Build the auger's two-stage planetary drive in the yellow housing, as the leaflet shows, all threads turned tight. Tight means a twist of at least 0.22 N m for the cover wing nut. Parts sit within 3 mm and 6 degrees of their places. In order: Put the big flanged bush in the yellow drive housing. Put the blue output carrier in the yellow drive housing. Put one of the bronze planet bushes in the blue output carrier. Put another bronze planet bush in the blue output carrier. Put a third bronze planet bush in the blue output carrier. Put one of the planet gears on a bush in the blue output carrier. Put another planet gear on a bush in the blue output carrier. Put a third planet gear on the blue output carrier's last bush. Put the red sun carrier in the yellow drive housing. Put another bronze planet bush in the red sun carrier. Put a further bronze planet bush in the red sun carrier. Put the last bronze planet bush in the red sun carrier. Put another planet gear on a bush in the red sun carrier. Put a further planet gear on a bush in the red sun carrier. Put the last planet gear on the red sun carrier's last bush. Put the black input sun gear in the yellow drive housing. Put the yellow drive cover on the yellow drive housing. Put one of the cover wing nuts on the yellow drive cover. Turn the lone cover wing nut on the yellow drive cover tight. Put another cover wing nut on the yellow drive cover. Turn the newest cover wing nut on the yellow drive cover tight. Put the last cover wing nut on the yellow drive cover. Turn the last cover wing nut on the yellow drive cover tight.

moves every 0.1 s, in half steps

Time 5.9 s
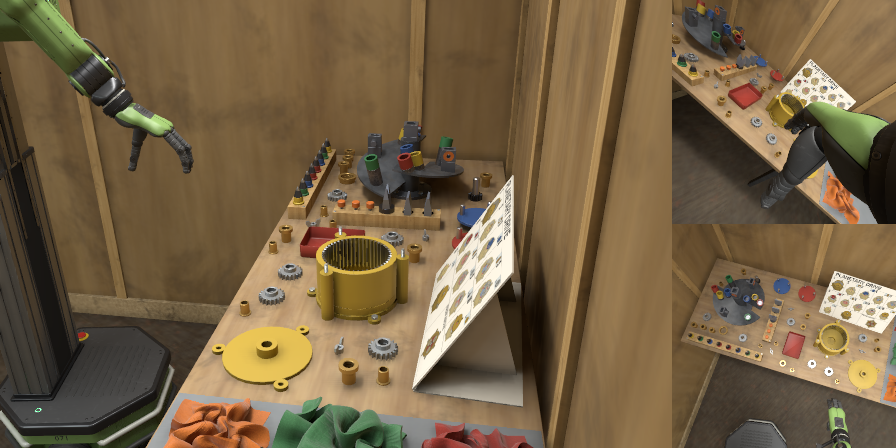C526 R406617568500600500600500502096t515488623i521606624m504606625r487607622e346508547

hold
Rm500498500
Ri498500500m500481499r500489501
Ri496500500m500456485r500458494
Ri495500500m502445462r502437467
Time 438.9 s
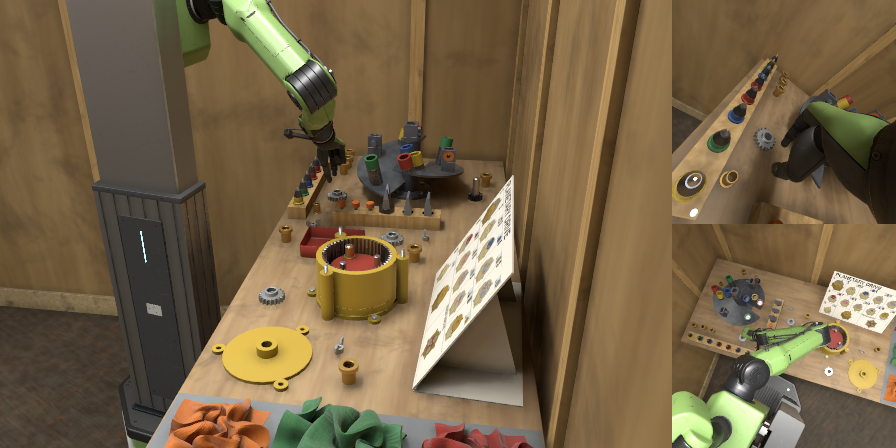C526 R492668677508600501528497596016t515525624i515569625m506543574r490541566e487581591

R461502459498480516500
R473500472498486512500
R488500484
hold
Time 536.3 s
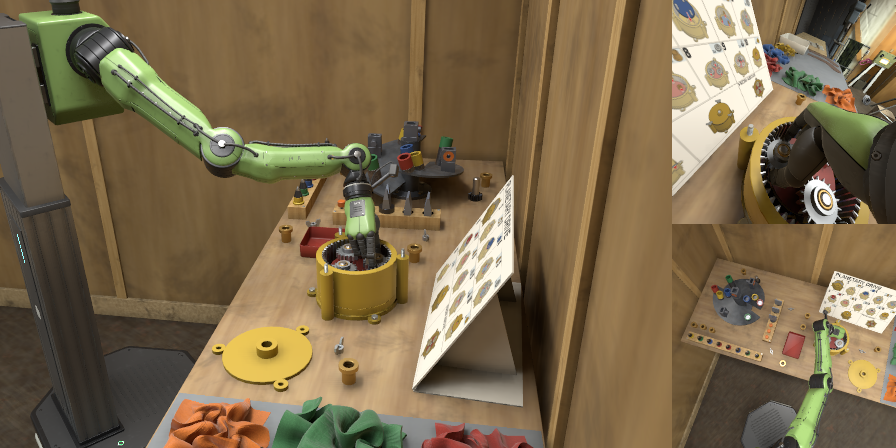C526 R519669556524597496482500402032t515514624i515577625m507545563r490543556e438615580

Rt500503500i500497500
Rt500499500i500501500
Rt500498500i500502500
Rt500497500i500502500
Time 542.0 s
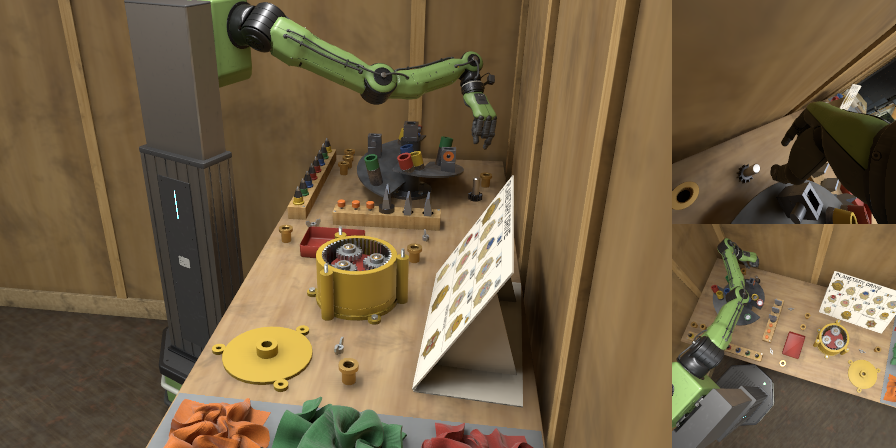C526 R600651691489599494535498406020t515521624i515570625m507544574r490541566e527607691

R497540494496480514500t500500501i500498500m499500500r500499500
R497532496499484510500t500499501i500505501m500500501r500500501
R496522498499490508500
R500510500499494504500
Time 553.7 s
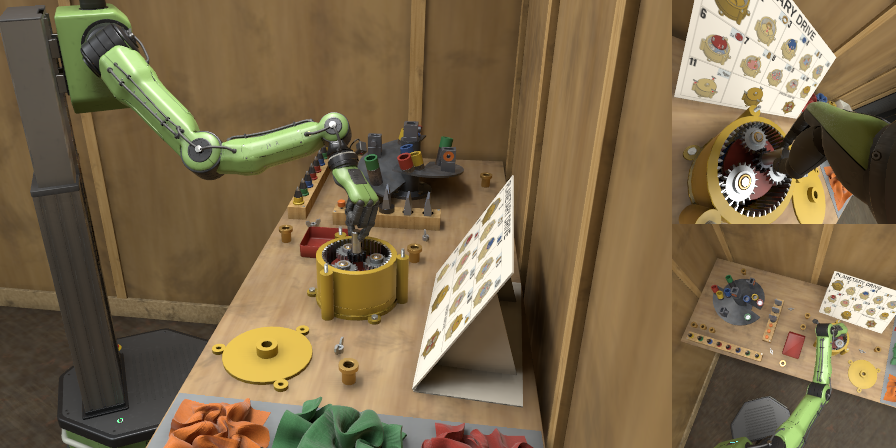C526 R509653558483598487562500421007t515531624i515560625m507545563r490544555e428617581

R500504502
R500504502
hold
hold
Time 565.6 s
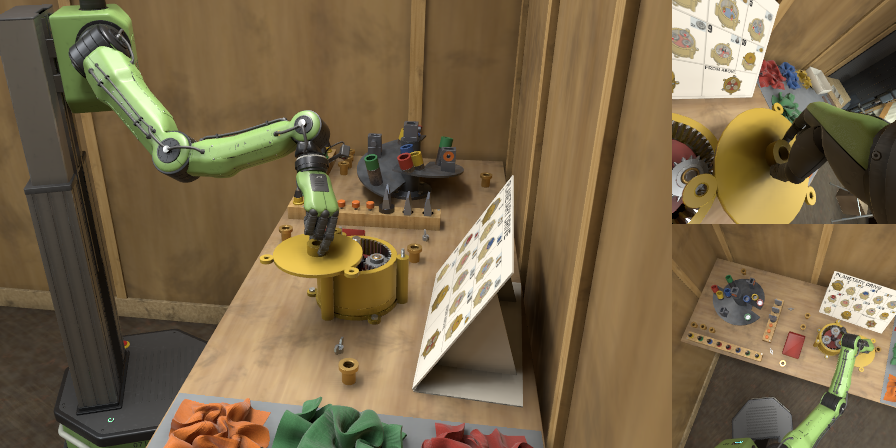C526 R490643529480598492537500407021t516522624i516571626m506545563r490543555e418612566

R520476535500482500500
R515476528500486498500
R511482522500490500500
R504488513
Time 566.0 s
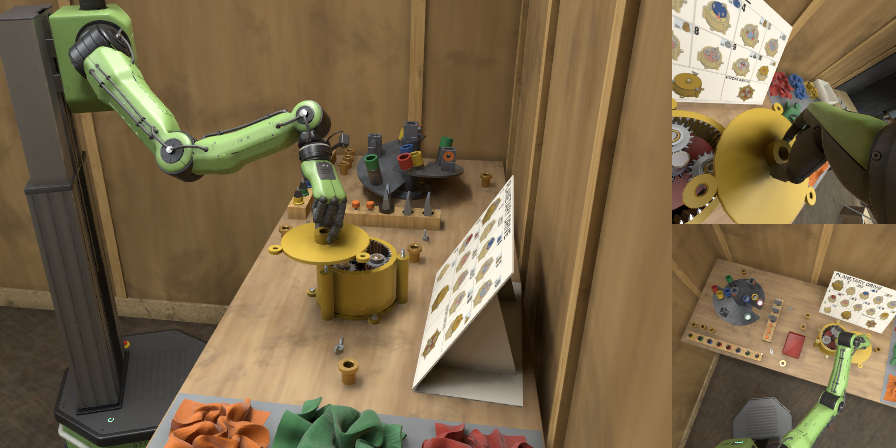C526 R493640534481598491546500411021t516522624i516571626m506545563r490543555e419612568

hold
hold
hold
Rt501529491
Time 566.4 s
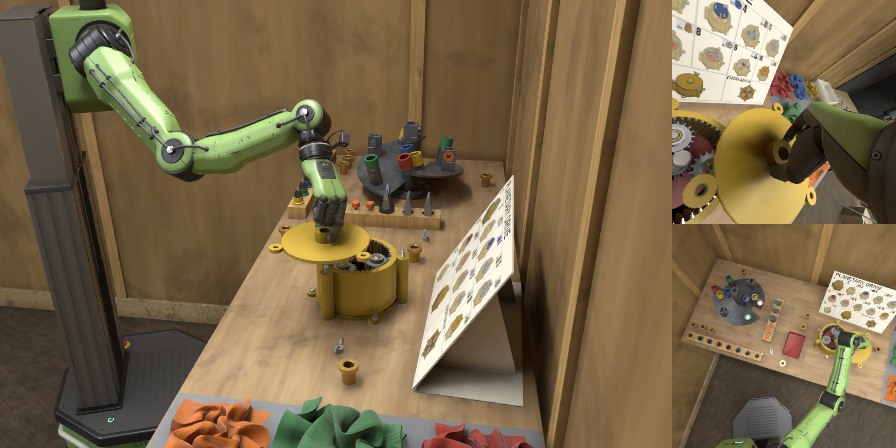C526 R493640534481598491546500411021t516522624i516571626m506545563r490543555e419612568

hold
hold
hold
B500500498
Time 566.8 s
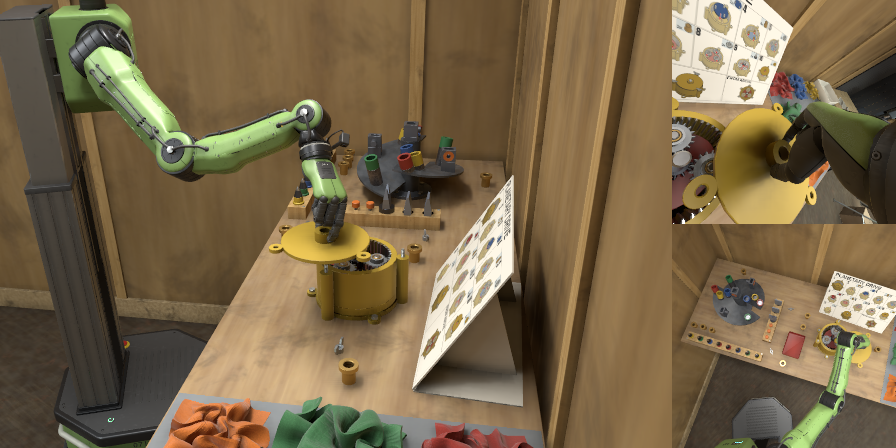C526 R493640534481598491546500411021t516522625i516571626m506545563r490543555e419612568

B500500492
B500500487
R498494502
hold
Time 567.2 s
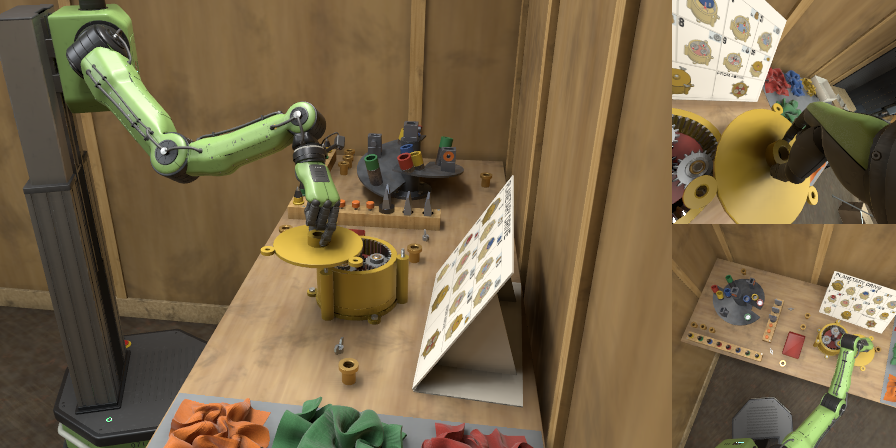C526 R490640530481598491543500410021t516522624i516571626m506545563r490543555e417612566

hold
hold
hold
hold
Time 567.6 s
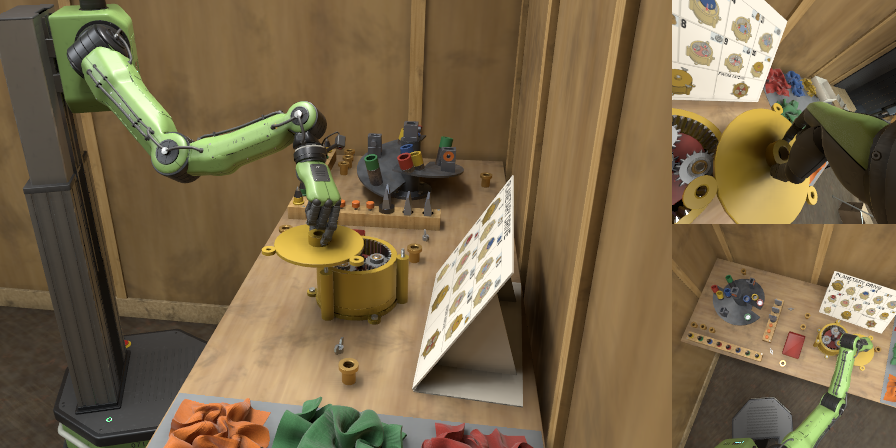C526 R490640530481598491544500410021t516522624i516571626m506545563r490543555e417612566

hold
R505494509500494500500
R512496518500490500500
R519498529500484500500
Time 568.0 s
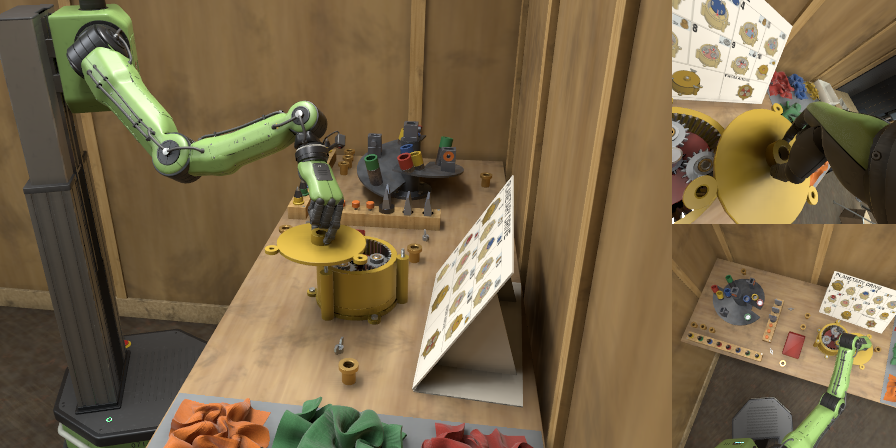C526 R492640533481598491548501412021t516522624i516571626m506545563r490543555e418613567

R522498533500480500500
R527500540500476500500
R530502546500472498500
R534502551500470498500
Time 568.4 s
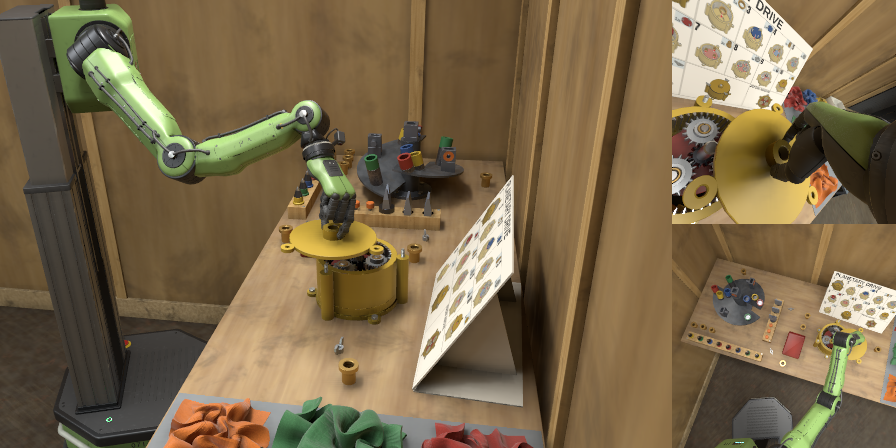C526 R498641541484598487563500423021t516522624i516571626m506545563r490543555e419615570

R534502553500470500500
R534502553500472498500
R533504555500474498500
R528502548500476500500
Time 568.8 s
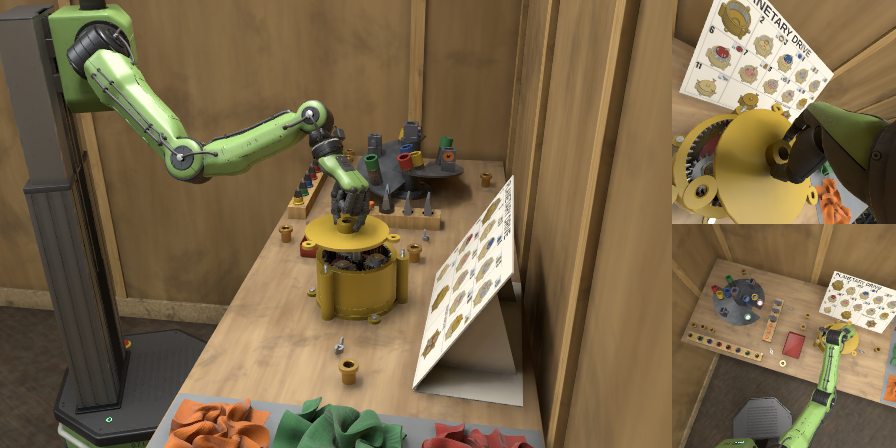C526 R505643552487598484578500437021t516522624i516571626m506545563r490543555e421618576

R525500542500480500500
R518500535500484500500
R513498526500488498500
hold
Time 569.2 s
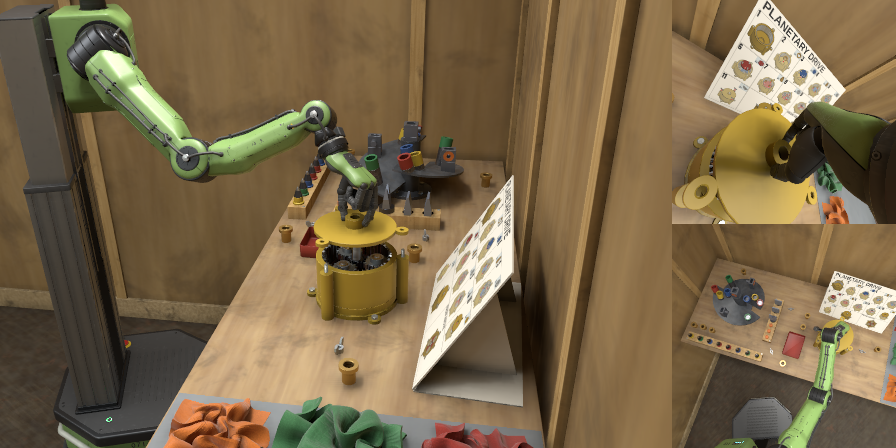C526 R509644558489598482584500446021t516522624i516571626m506545563r490543555e423619580

hold
R500494502
hold
hold
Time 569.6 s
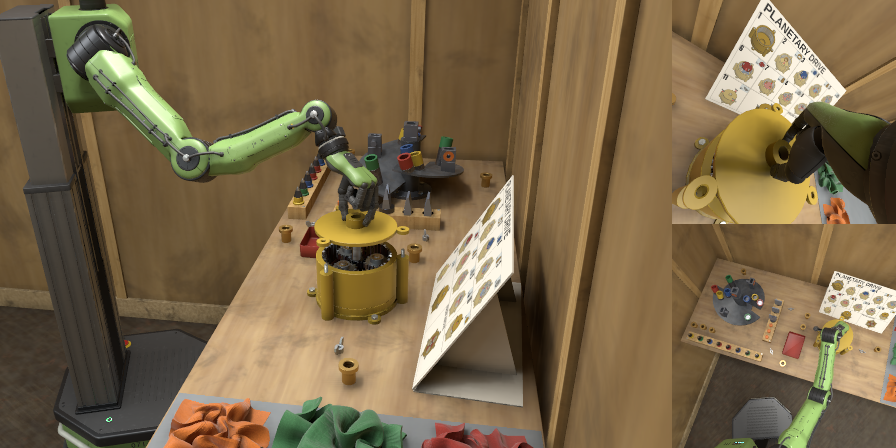C526 R509644558489598483584500446021t516522624i516571626m506545563r490543555e423619580

hold
hold
hold
hold
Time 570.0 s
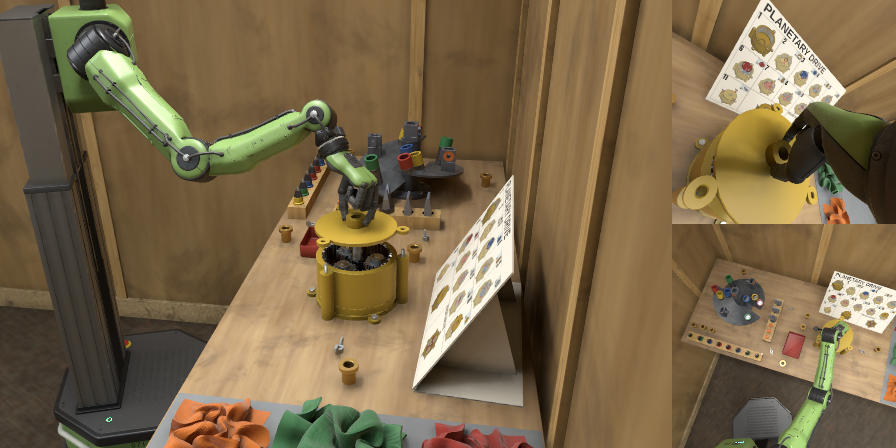C526 R509644558489598483584500446021t516522624i516571626m506545563r490543555e423619580

hold
hold
hold
R498494500
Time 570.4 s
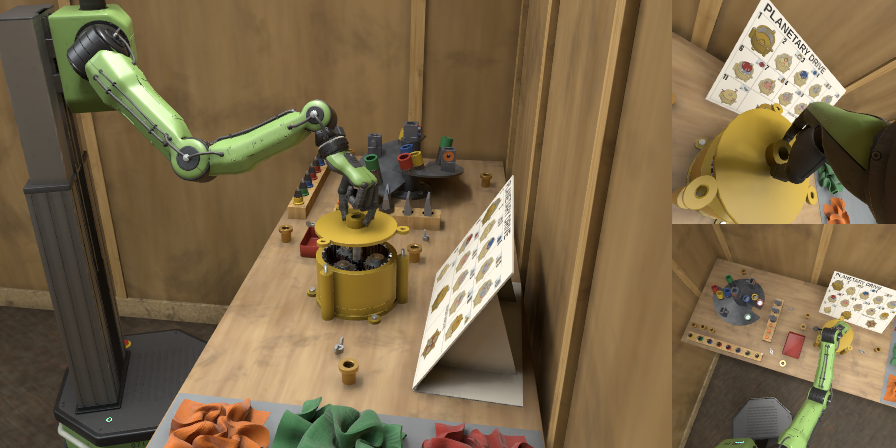C526 R509644558489598483584500446021t516522624i516571626m506545563r490543555e423619580

hold
hold
hold
R498504502500498502500
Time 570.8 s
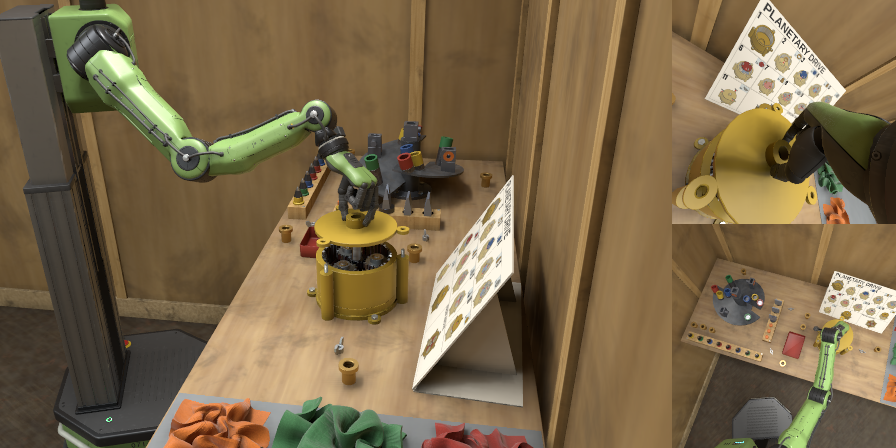C526 R509644558489598482584500446021t516522624i516571626m506545563r490543555e423619580

R498512504498496502500
R499514504498496500500
R499510504498496500500
R498506502
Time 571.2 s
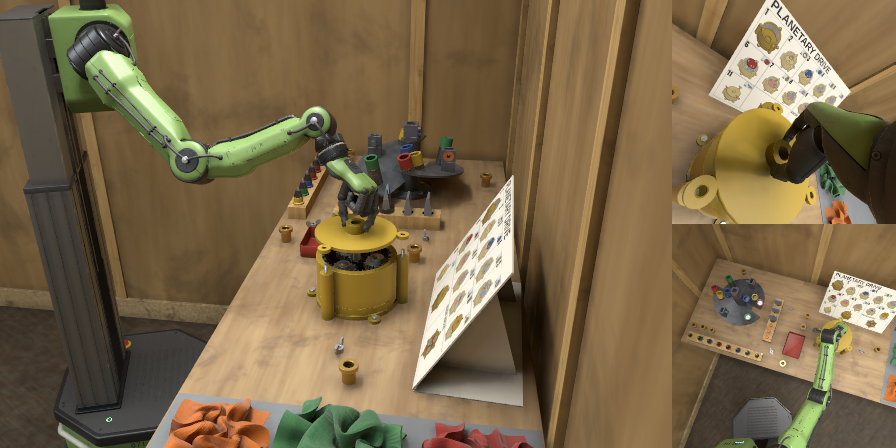C526 R509648558489598481585500448021t516522624i516571626m506545563r490543555e422620581

hold
R500494502
hold
hold
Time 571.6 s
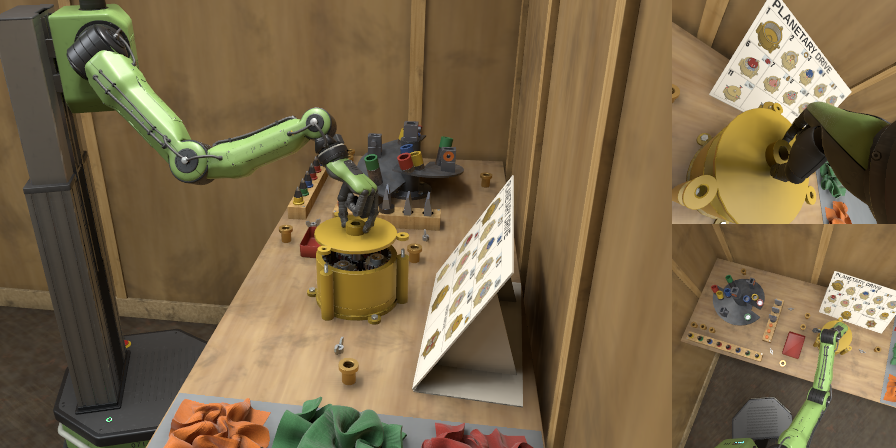C526 R509648558489598481586500448021t516522624i516571626m506545563r490543555e422620581

hold
R498496502
R498500502
R498504502
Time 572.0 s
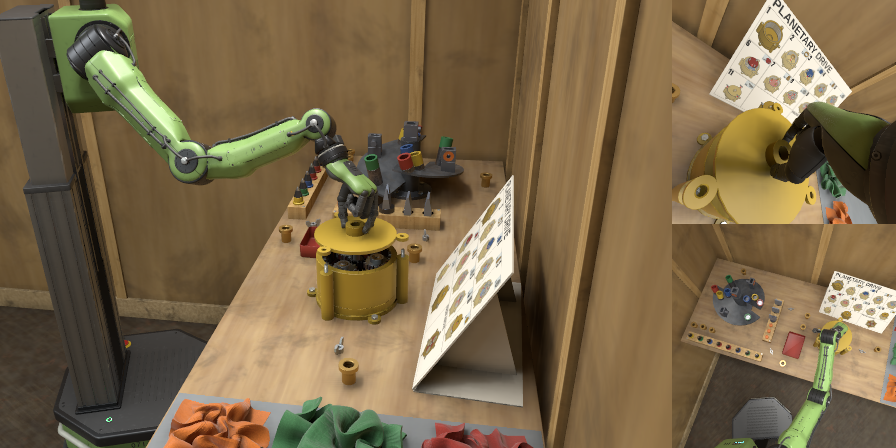C526 R509649558489598481586500448021t516522624i516571626m506545563r490543555e421621581

R500504502500498500500
R500504502
R500504502
R500504502
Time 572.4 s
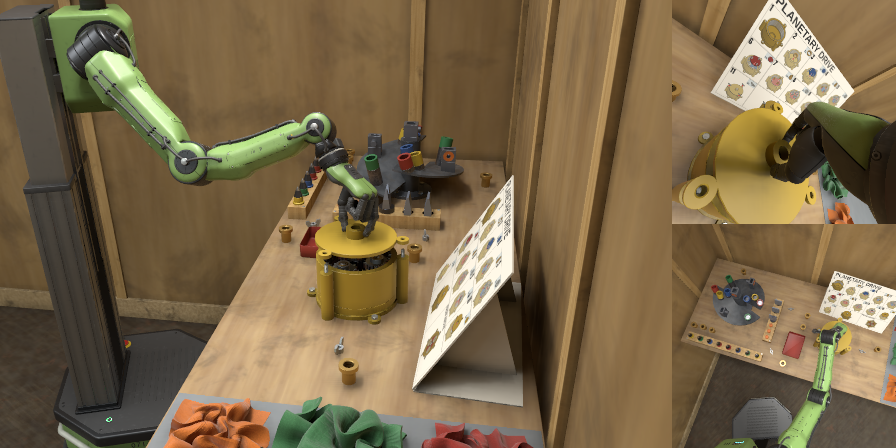C526 R509651558489598481586500449021t516522624i516571626m506545563r490543555e421621581

R500506502
R500506502
R498506502500498500500
R498506502
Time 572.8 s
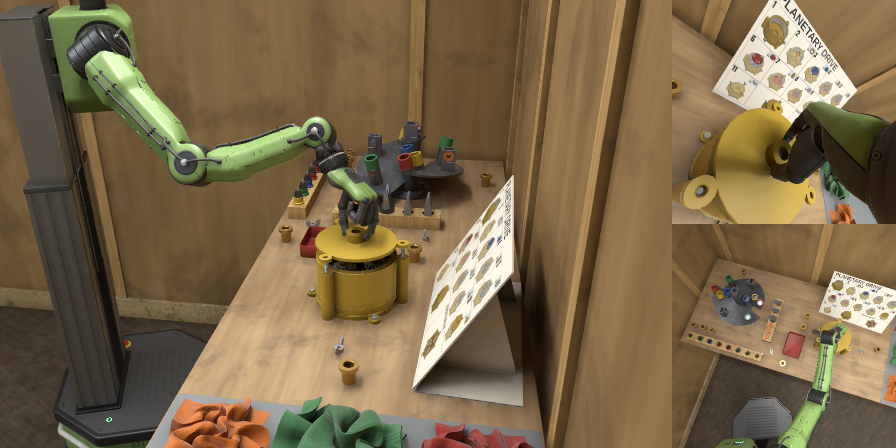C526 R509653558489597481586500449021t516522624i516571626m506545563r490543555e421622581

R498506502
R500504502
R500502502
R500502502
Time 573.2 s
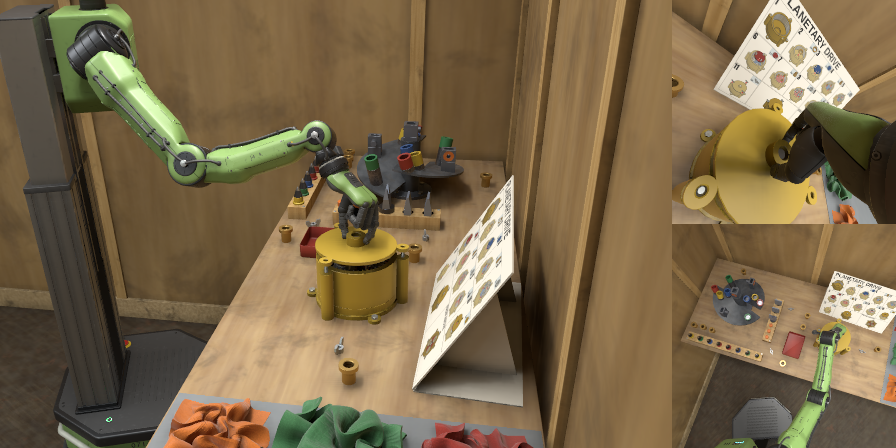C526 R509655558489598481586500450021t516522624i516571626m506545563r490543555e420622581

R498502502
R498504502
R500504502
R500506502
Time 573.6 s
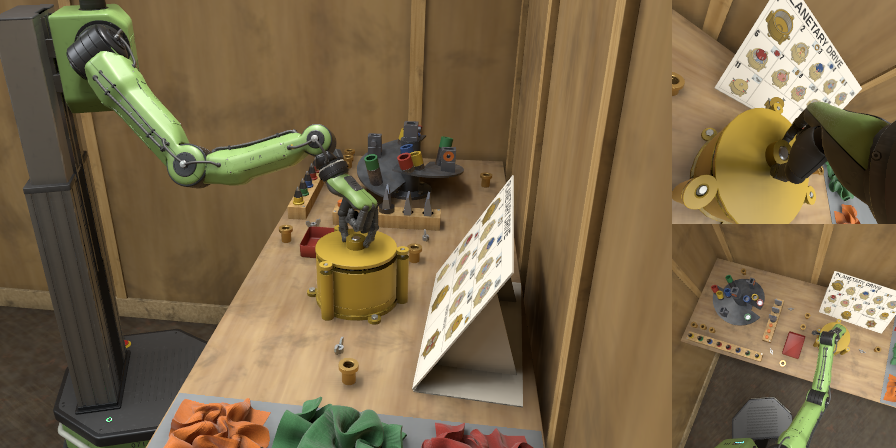C526 R509657558489598481586500450021t516522624i516571626m506545563r490543555e420623581

R500506502
R498506502500500500500
R498506502
R500504502
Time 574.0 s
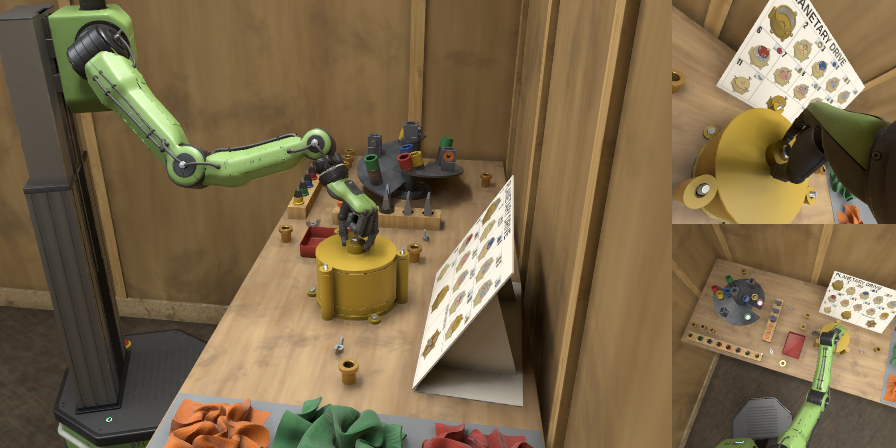C526 R509659558489598481587500450021t516522624i516571626m506545563r490543555e420623582

hold
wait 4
R498500502t500515497i501484497
Rt500499500i500499500
R498500500500500500500t500498500i500501500
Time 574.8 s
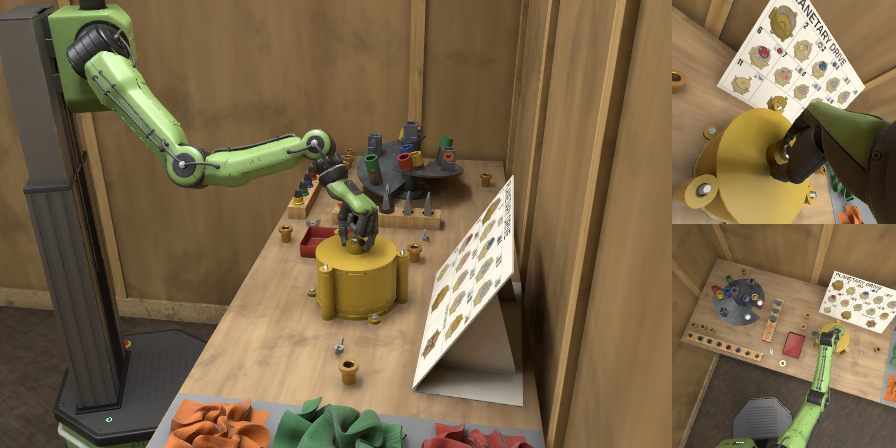C526 R509659558489598481587500450023t515521625i515573626m506545563r490543555e419623582

Rt500497500i501502500
Rt500497500i500503500
Rt500494500i500506500m500499503r500499502
Rt500495500m500500506r500499505
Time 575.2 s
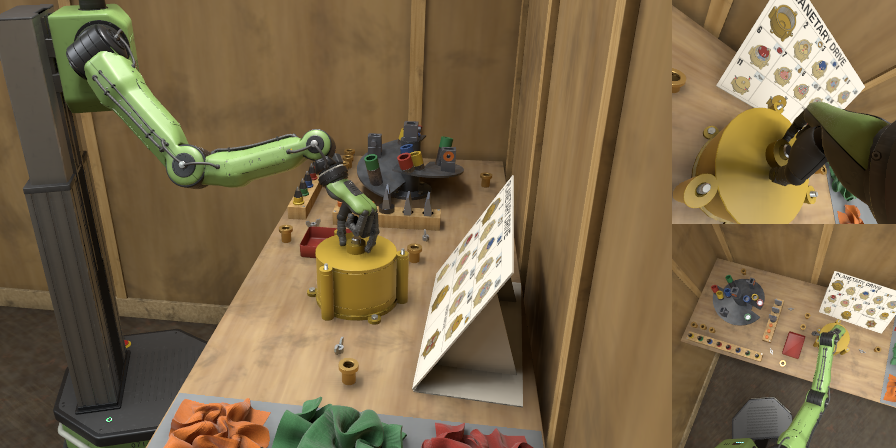C526 R509659558489598481587500450030t515516625i515578626m506544565r490543557e419623582

Rt500497500i500502500m500500506r500499506
Rm500500506r500499505
Rt500501500m500499505r500499505
R500488502m500499504r500498504
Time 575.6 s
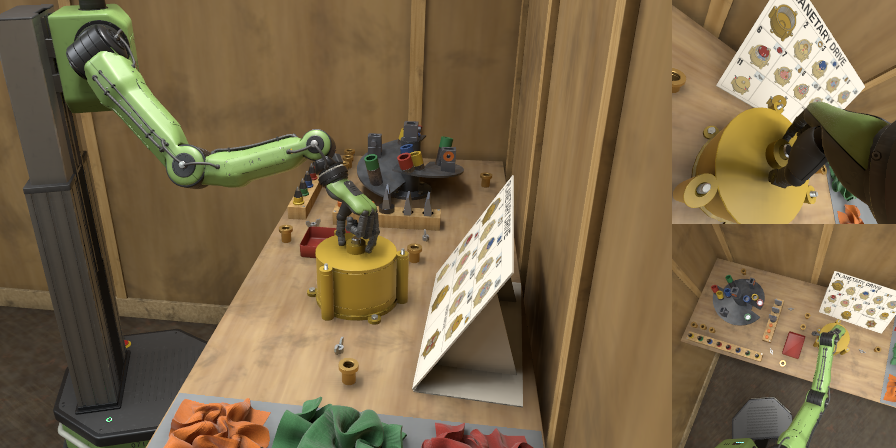C526 R509659558489598481587500450032t515514625i515579626m506543572r490541564e419623582

R500468502500502500500
R504450513i500500499
R513442538504498499500r500500501
R522452565506490499500
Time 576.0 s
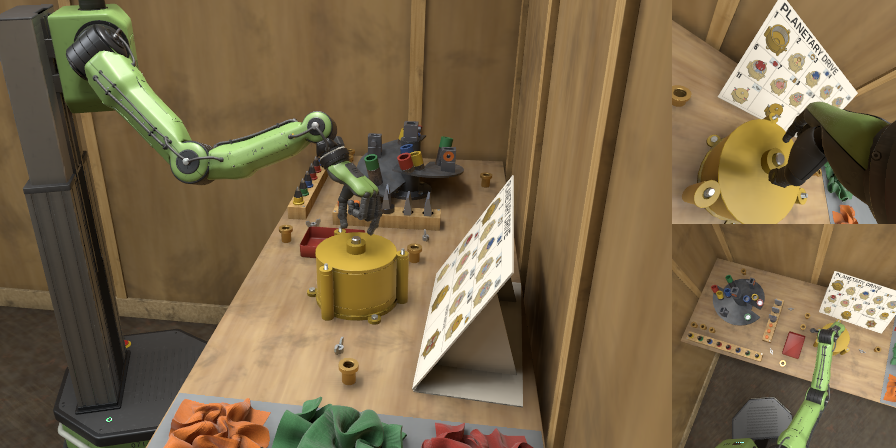C526 R510649563490598483587500451031t515515625i515578625m506543574r490540566e422622582

R529478586508484499500
R530508595510482497500
R528536592510480497500
R523552590508480497500
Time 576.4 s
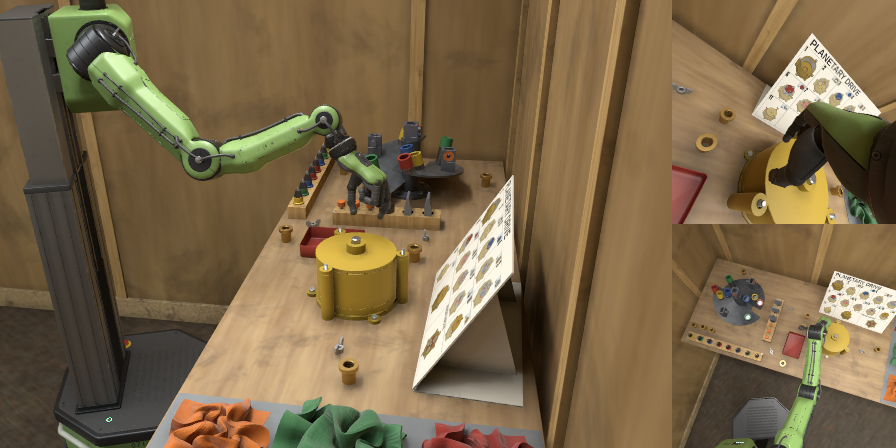C526 R516652582493599489593502463031t515515625i515579625m506543574r490540566e425623592

R521558591509480495500
R516556593511482495500
R514552595511482495500
R510550594509482495500
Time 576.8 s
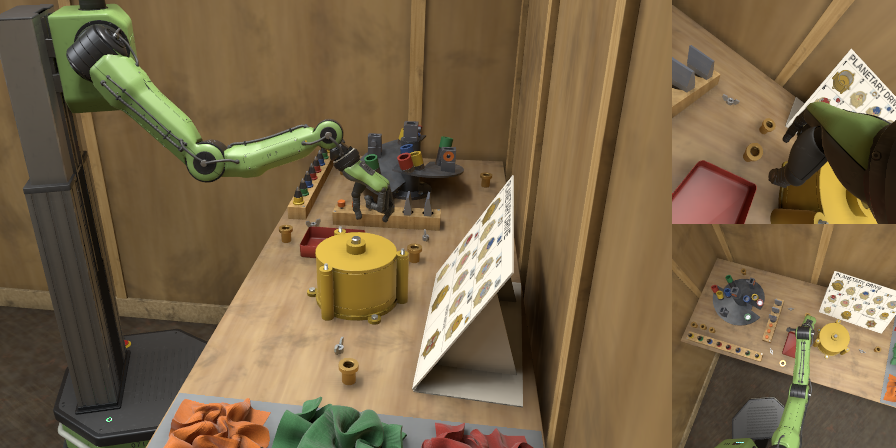C526 R520664602498600495597501476031t515515625i515579625m506543574r490540566e425627602

R507546588508484497500
R505536573508488497500
R503524555506490497500
R502514534
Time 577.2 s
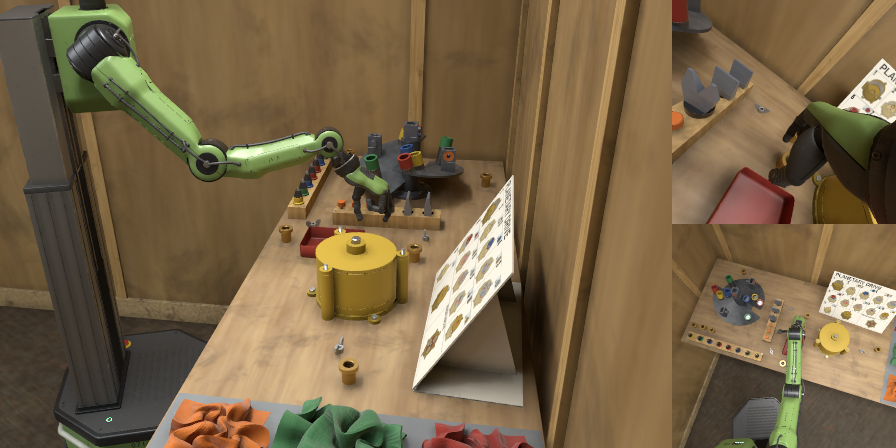C526 R520671616500600499599500485031t515515625i515579625m506543574r490540566e423630610

hold
hold
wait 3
R500502500
hold
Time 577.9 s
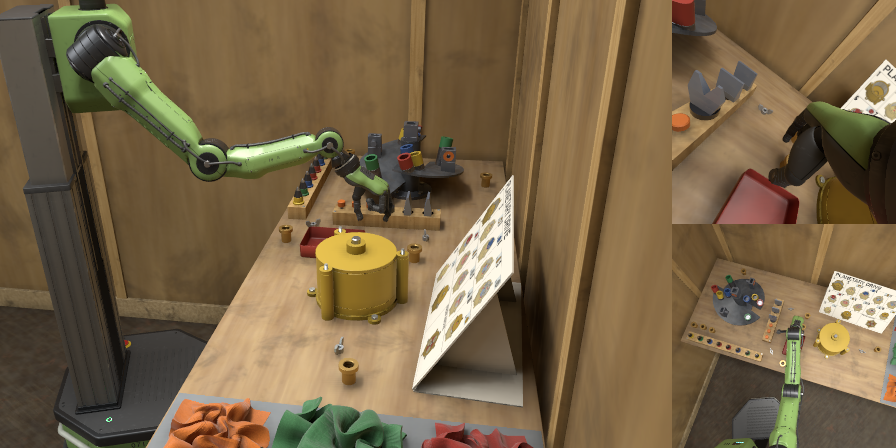C526 R521671617500600500599500485031t515515625i515579625m506543574r490540566e424630611

hold
hold
B504500500
B516500500
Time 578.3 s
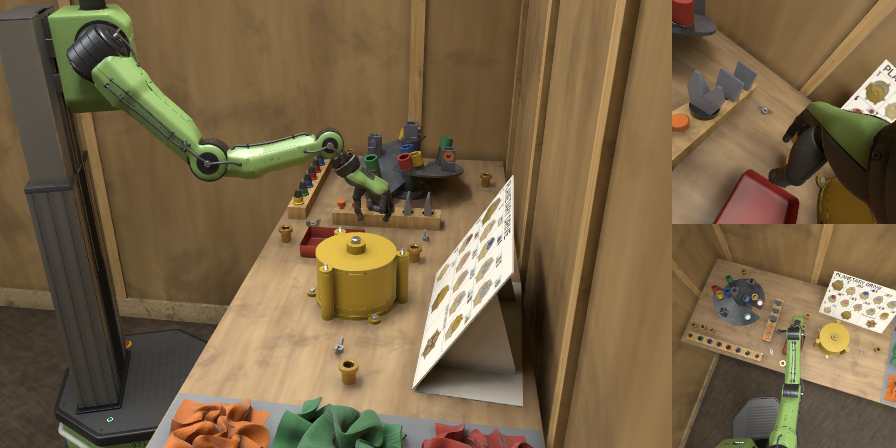C526 R521671617500600500599500485031t515515625i515579625m506543574r490540566e424630611

B532500500
B545500500
B553500500
B555500500
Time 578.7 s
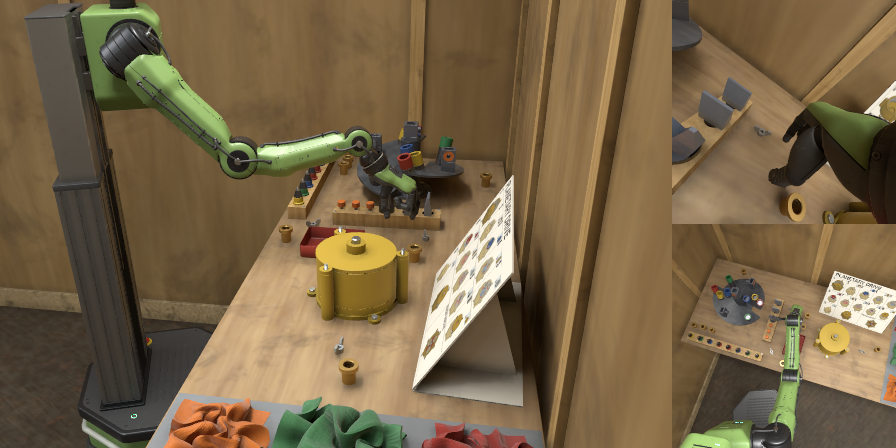C526 R541672621500600500599500485031t515515625i515579625m506543574r490540566e440630614

B551500500
B539500500
R498496500 B524500500
hold
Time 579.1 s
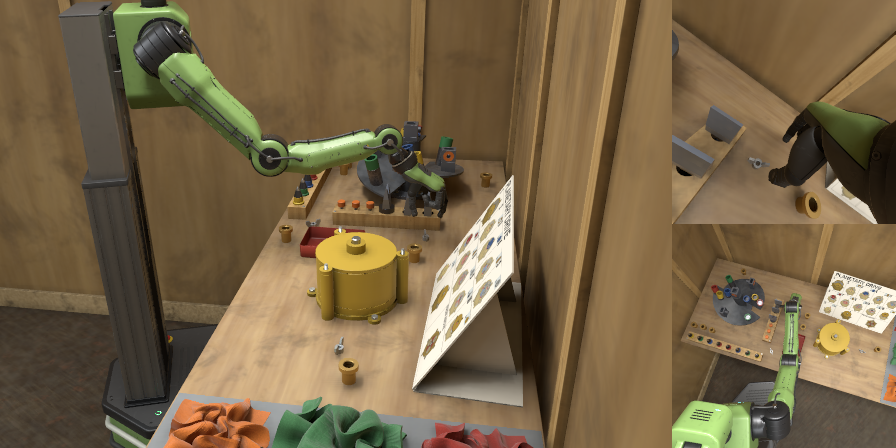C526 R556672623499600500599501485031t515515625i515579625m506543574r490540566e458630617

hold
hold
hold
hold
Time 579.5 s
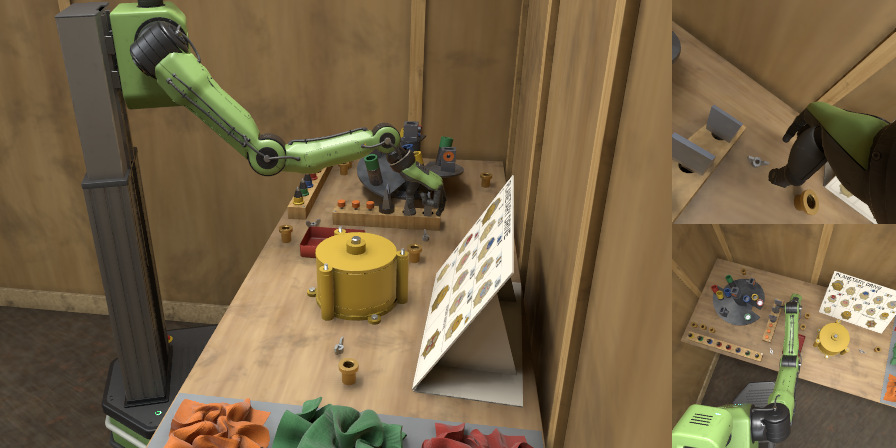C526 R555671623500600500599500485031t515515625i515579625m506543574r490540566e458630617

hold
hold
hold
hold
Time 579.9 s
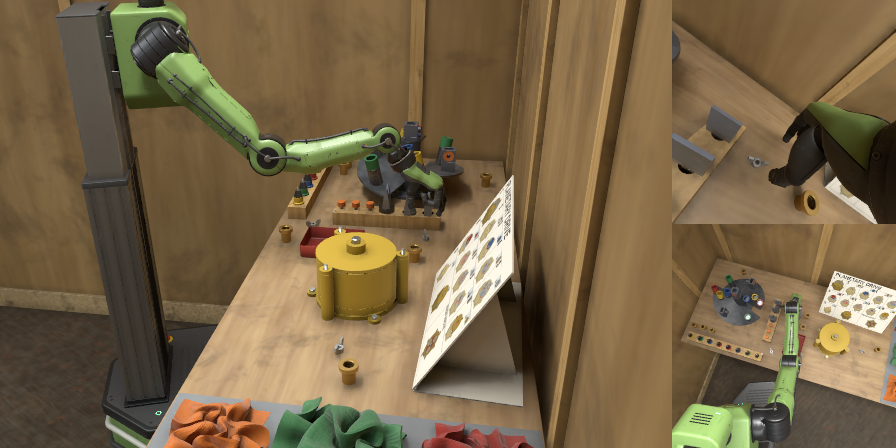C526 R555671623500600500599500485031t515515625i515579625m506543574r490540566e458630617

hold
R502500500t500507500i500494500
R504500501t500503499i500498500
Rt501511498i501489499m500500499r500500498
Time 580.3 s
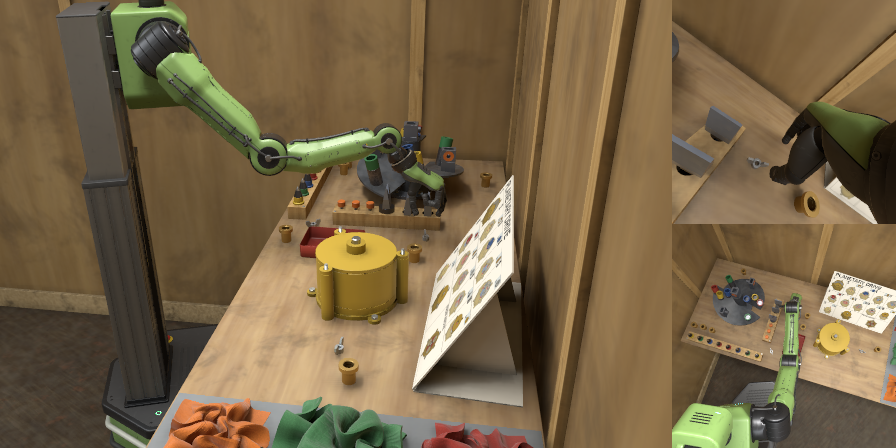C526 R555671623500600500599500485025t515519624i515575625m506543574r490540566e458630618

Rt500504500i500496500m500500501r501500500
Ri499497501
Rt499501501i499498501r500500501
Rt499503499i500495499m500501500
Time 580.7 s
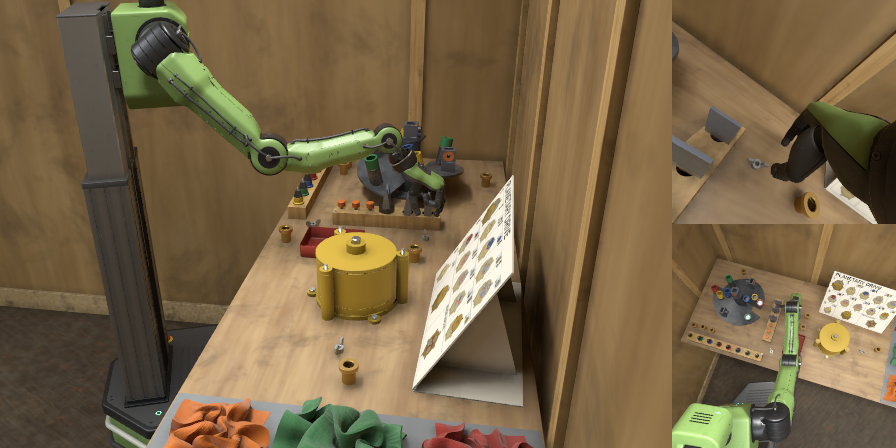C526 R555671623500600500599500485018t515524624i515570626m507543574r490540566e458629618

Rt501516496i502483495m500500497r500500498
Rt500504499i500495499m500500499r500500499
Rt501508498i501492498m500500498r500500498
R500504502t499492502i499509502m500500502r500500501
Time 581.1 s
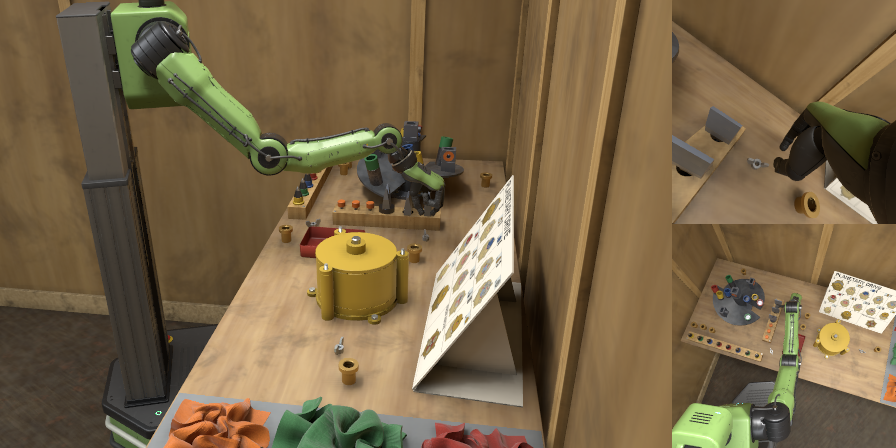C526 R555672623500600500599500485003t516533622i516559623m507543572r490540564e458629618

R501520504500498500500i499508502
R501540508500496500500t499493502i499508502
R502556512500494500500r500500501
R502564514500494500500
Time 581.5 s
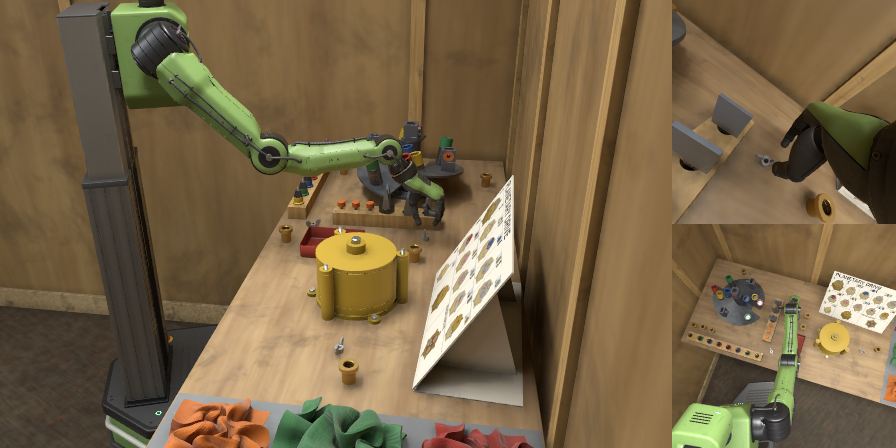C526 R556681625500600500599500489015t515525624i515568625m507543574r490540566e458629619

R500554512500494498500
R499540506
R500530500500498500500
R500522500
